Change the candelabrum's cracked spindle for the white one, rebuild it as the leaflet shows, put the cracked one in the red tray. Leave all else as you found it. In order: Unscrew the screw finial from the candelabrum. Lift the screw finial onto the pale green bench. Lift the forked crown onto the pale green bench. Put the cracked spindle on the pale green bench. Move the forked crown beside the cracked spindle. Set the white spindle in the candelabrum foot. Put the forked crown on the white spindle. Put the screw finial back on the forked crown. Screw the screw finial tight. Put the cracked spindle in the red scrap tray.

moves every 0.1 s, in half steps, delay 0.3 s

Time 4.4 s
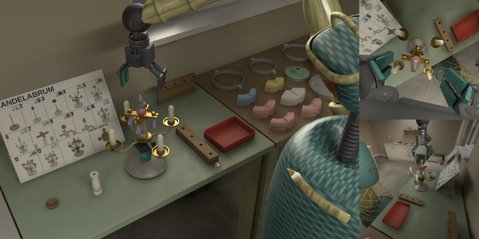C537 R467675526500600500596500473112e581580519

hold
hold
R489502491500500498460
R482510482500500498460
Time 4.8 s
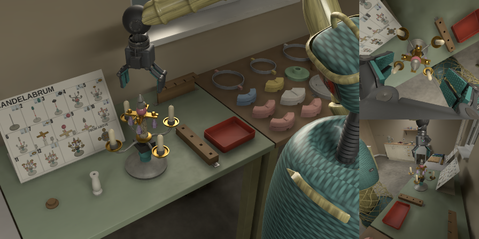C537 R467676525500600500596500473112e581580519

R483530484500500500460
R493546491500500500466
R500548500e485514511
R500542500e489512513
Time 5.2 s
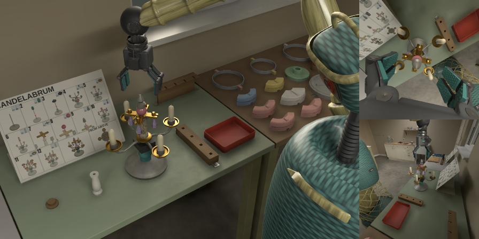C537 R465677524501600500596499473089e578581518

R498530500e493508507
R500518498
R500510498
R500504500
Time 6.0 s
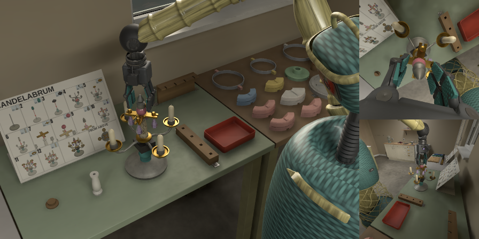C537 R464689523501600500596499473056e574584519

hold
hold
hold
R500500498500500500493
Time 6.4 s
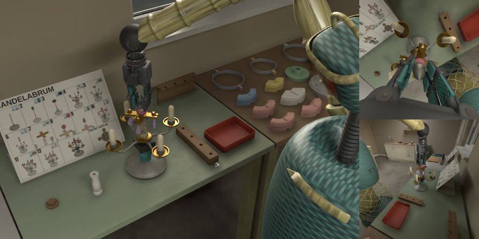C537 R464689523501600500596499473028e574584519

R500500498500500500504
hold
hold
hold
hold
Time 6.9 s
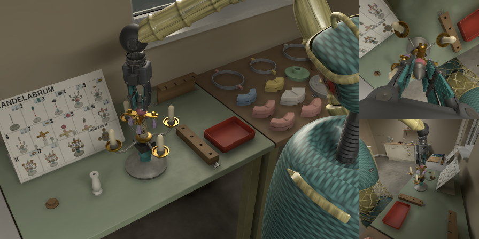C537 R464689523501600500596499473027e574584519

R500500498500484502500
R500500498500464502500
R500500498500434500500e511526547
R500500498498408500500
R500500498496394500500e513546572
R500500498496392500500
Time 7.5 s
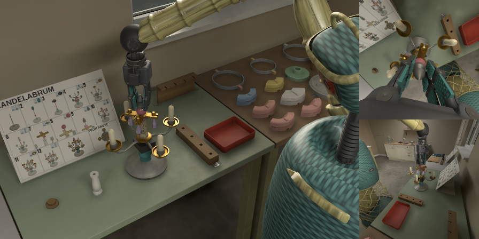C537 R464689523500600500599500485027e574585521

R500500498498392500500e510550565
R500500498498392500500
R500500498498392500500e504552559
R500500498498394500500
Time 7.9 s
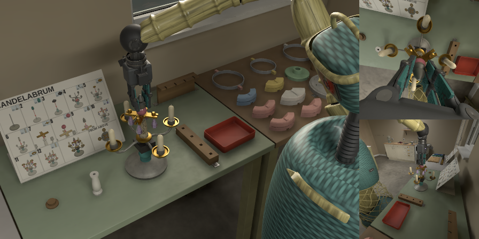C537 R464689523500600501584500554027e577593534

R500500498496394498500e501552548
R500500498498392498500
R500500498496392500500e500552542
R500500498496394500500e500552542
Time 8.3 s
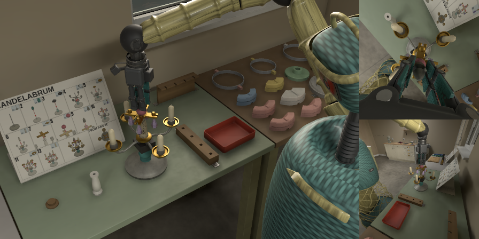C537 R464689523500600501511499599027e578605548

R500500498496394500500
R500500498496394500500e497548532
R500500498498392498500e495550532
R498500498498394498500
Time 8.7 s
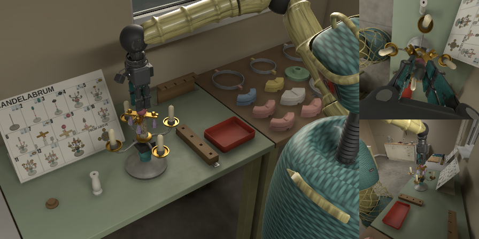C537 R464689523500600501444499583027e578613554

R498500498496396498500e494542523
R498500498496394498500
R498500498498392498500e492542519
R498500498498392498500
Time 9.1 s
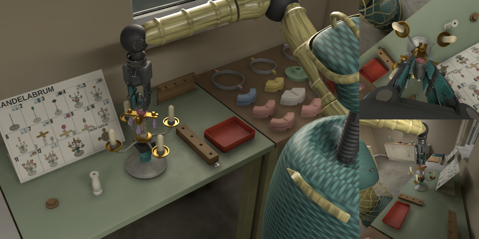C537 R464689523500600501402499519027e578622560

R498500498498394498500e492540517
R498500498498394500500
R498500498498394500500e493536513
R498500498498400500500
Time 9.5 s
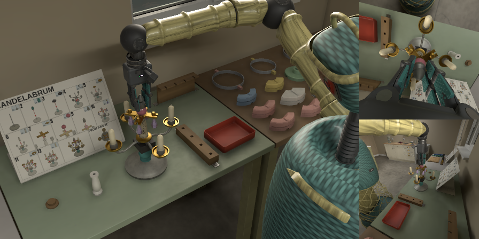C537 R464689523500600500418500443027e577630564

R498500498500438500500e493524507
hold
hold
R496500498500500500500
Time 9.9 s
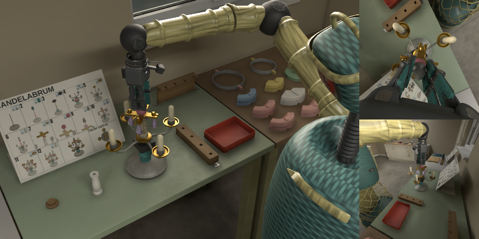C537 R464689523500600500480500402027e576637567

hold
hold
R498500500500500500500
hold
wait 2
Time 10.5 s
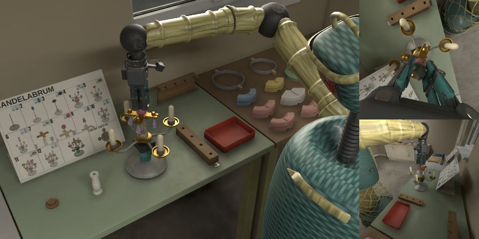C537 R464689523500600500491500400027e575639568

R500500500500500500500
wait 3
R498500500500504500513
R498500498500518500500
R498500498500536500500
R498498498500566500500e503484494
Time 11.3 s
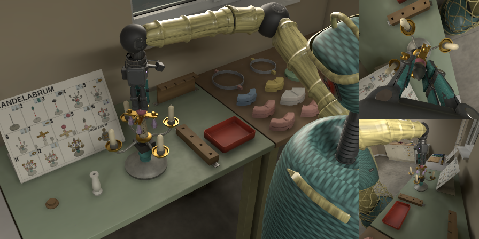C537 R464689523500600500491500400027e575639568

R500498498500592500500
R500500500502602500500e507470489
R500498498502606500500
R500500498502606500500e507468487
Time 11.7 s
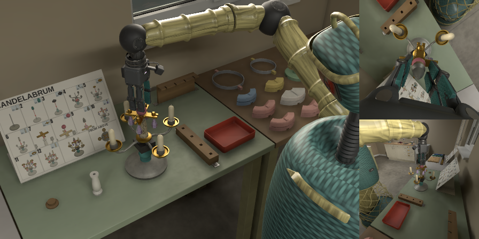C537 R464689523500600500456500410041e576636567

R500498500502606502500
R500500500500604500500e506464482
R500498500500606500500e506464480
R500500500502606500500
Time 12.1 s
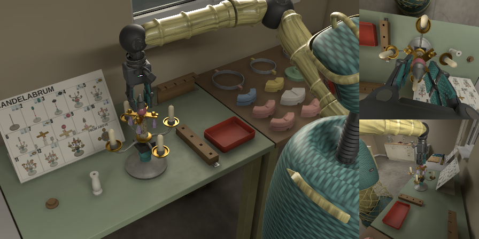C537 R464689523500600500405501468041e577629564

R500500500502606500500e504460476
R500498498502606500500
R500500500502606500500e505460474
R500500500500606500500
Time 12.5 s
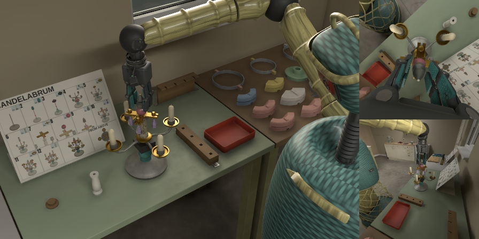C537 R464689523500600500411500545041e578621559

R500500500500606500500e503458470
R500498500502606500500
R500498498502604500500e502456462
R500498500502606500500
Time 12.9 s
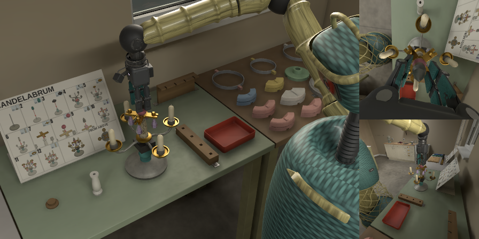C537 R464689523501600500469500595041e578612553

R502500502502606500500e498456456
R500498500502606500500
R500498498502606500500e495456449
R500498498502604500500
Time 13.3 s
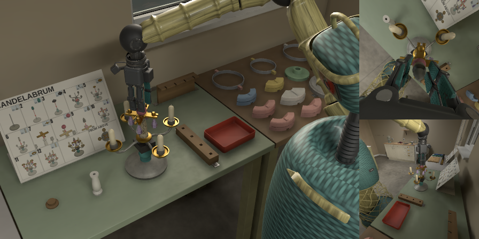C537 R464689523501600500554500584041e578600542

R502500500500606500500e492456441
R500500500502606500500e490458439
R500498500502604500500
R500498500502606500500e485462426
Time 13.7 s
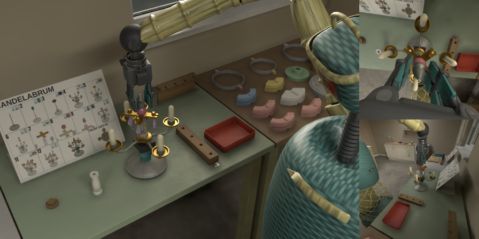C537 R464689523501600500595499530041e577592533

R500498500502606500500
R500500500502606500500e480468422
R500498500502598500500
R500500500500560500500
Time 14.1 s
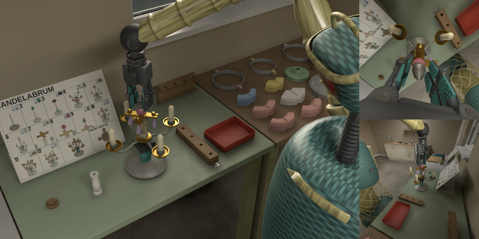C537 R464689523500600500583500445041e573582514

R500500500500522500500
hold
hold
R500498498500484500482
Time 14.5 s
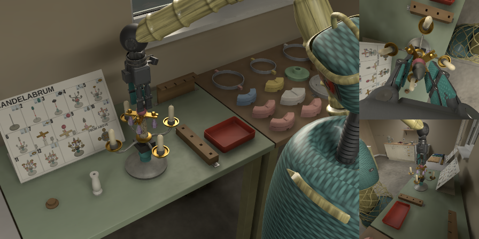C537 R464689523501600500549500413041e570578504

R500500498500464500500e513510533
R502500500500432500500
R502500502498404500500e521528574
R502502500498390500500e522536587
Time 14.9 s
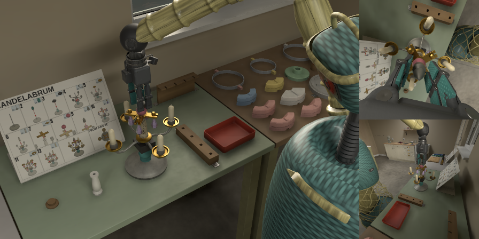C537 R464689523500600500556500417034e570578505

R500502500498388500494
R500502500498386500500e516544580
R500502500498386500500
R500502500496388498500e513552576
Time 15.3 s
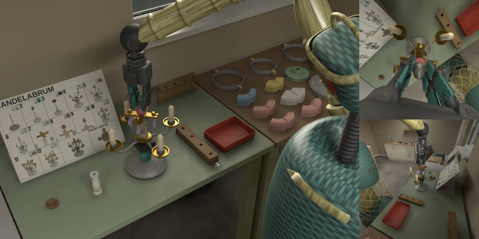C537 R464689523500600501596500472027e574584519

R500502500498390498500
R500502500498388500500e508554565
R500502500498386500500
R500502500498388498500e503554555
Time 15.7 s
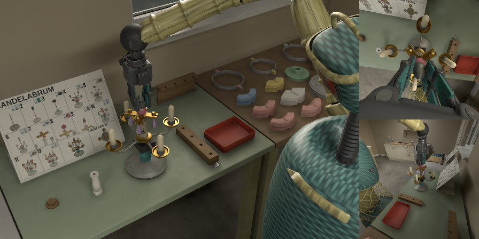C537 R464689523500600501585500552027e577593534

R500502500498388498500
R500502500498388498500e501554546
R500502500498388500500
R500500500496388500500e500552540
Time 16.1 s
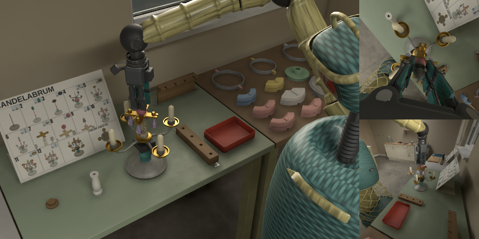C537 R464689523500600501519499598027e579603546

R500500500496388498500
R500500500498386498500e497550534
R500500500498388498500
R500500500498390498500e495546526
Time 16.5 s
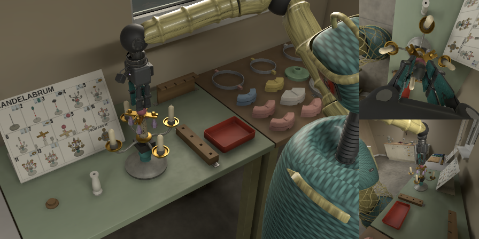C537 R464689523500600501440499580027e579613555

R500500500498392498500
R500500500498394498500e494542522
R500500500498394498500
R500500500498394498500e492540517
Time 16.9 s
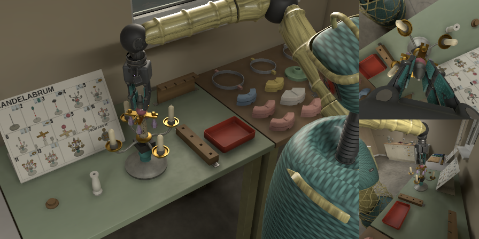C537 R464689523500600501400500510027e578623561

R500500500498394498500
R498500500498394498500e491536513
R498500500498394498500
R498500500498422500500e493526509
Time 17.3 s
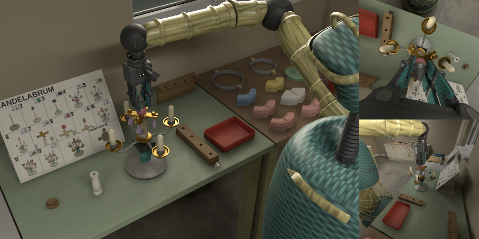C537 R464689523500600501423500436027e577631565

R500500500500462500500
hold
hold
R498500498500516500513
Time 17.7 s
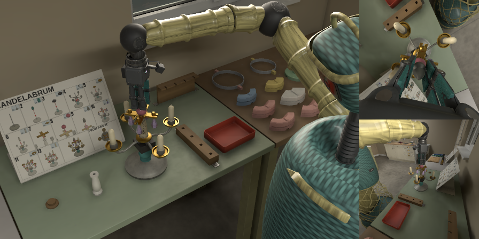C537 R464689523500600500477500403027e576638567

R498500498500536500500
R500500498500566500500e503484494
R500500500500592500500
R500500500502606500500e507468487
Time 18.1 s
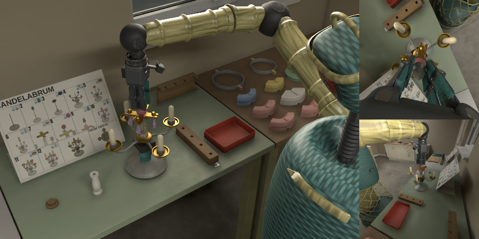C537 R464689523500600500471500404035e576638567

R500498498502606500500
R500500498502606500500e508466485
R500498500500608500500
R500500500500606500500e508466485
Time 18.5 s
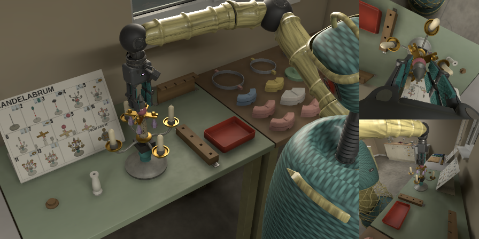C537 R464689523501600500417501444040e576632565

R500498500502606500500
R500500498502608500500e504462478
R500498500502610500500
R500500500502610500500e505458474
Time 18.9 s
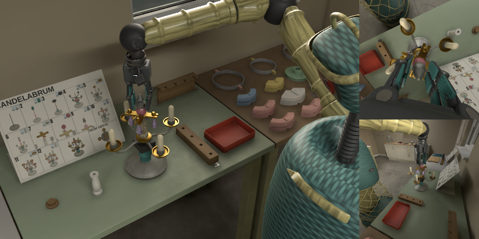C537 R464689523500600500402501519040e578624561

R500498500502612500500
R500500498502612500500e503456468
R500498500502612502500
R502498500500610502500e502456462
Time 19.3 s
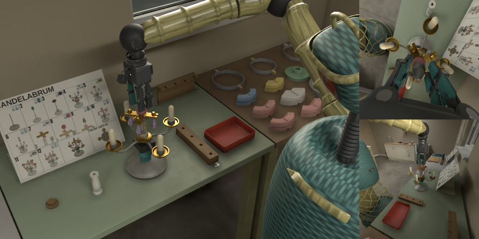C537 R464689523501600500447500585040e578615556

R500498500500610500500e500456460
R500500500500612500500
R500498500502610500500e495452449
R502498498502612500500
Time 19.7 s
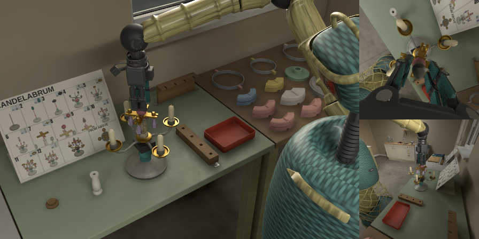C537 R464689523500600500537500593040e579603546

R500500498502612500500e492454441
R500498500502610500500
R500500500500612500500e486456434
R500498500500612500500
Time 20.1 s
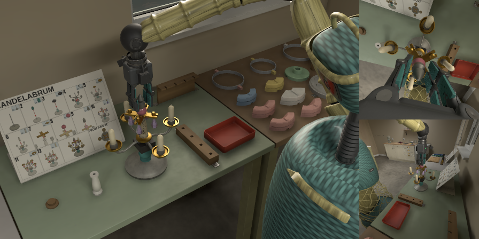C537 R464689523500600500589500545040e578595537

R500498500502612500500e483460426
R500498500502610500500
R500500500502610500500e480468420
R500498500502582500500
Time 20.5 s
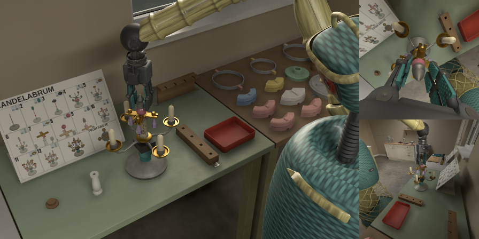C537 R464689523500600500593500463040e575585523

R500498500500538500500
hold
hold
hold
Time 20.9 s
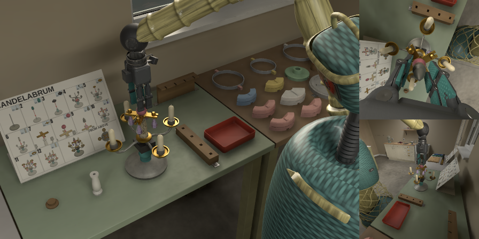C537 R464689523500600500550500414040e571579507

hold
R500500498
R500500498
hold
